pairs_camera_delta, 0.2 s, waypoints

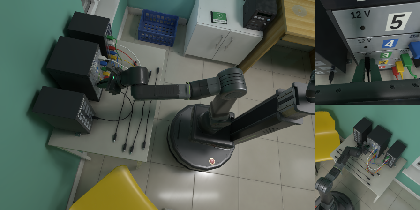R -261 -96 896, -82 8 56, 16 -91 37, 11. Base. Camera 1754, 11 -36 -93

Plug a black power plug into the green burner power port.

position x=+1 y=+0 z=-1 rotation rx=-0.1 ry=+0.1 rz=-0.3 grip=+15 | base forward=+0 left=+0 turn_left=+0.0
